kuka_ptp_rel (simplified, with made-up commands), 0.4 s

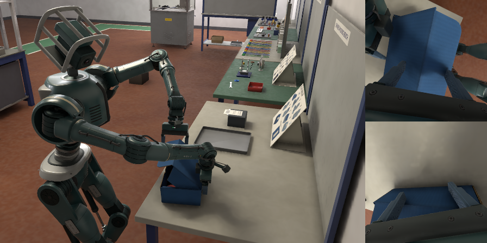R joints 79 12 -100 49 108 -62 32, 589 -37 61, 0 35 -94, -1 -94 -35, 95. L joints 111 19 -121 99 115 -51 -24, 444 6 183, 0 -27 -96, -100 1 0, 88. Torso joints 429. Base. Camera 606 -1228 903, -9 90 -42, 99 11 1

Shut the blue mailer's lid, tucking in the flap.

R: PTP_REL {A1 -0.03, A2 -0.05, A3 0.02, A4 -0.12, A5 0.03, A6 -0.03, A7 -0.08}
L: PTP_REL {A1 2.98, A2 -1.45, A3 -5.64, A4 6.85, A5 -13.68, A6 9.86, A7 11.90}
L: GRIP(75.1)
